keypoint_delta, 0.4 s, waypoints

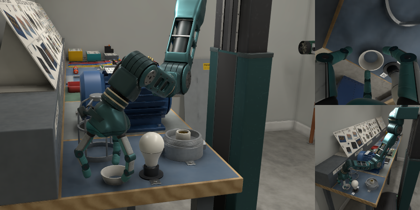R -107 357 717, 0 100 0, 93 0 36, 84, tips 0 -51 152, 43 25 153, -43 25 152. Base. Camera 387, 0 27 96, 100 -2 0

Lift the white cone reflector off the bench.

R500507500501500497499500502t500499500i500500500m500500500 B500500500
